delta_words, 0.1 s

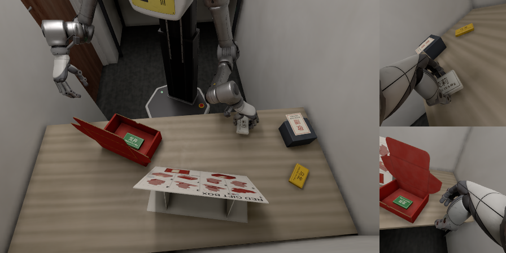R -479 670 559, 32 94 -11, -35 1 -94, 49, tips 13 18 134, 25 84 136, 6 83 135, -11 84 131. L 257 847 476, -1 100 -7, -99 0 13, 53, tips 13 -15 134, 25 -84 135, 7 -84 135, -11 -85 132. Base. Camera 899, -1 88 48, 100 1 0

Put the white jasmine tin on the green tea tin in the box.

R right 0 open 1t499500500i500500500m500500500r500500500 L up 2 tipaway 0 close 14t501482497i499510499m500505499r500503499 B500500500
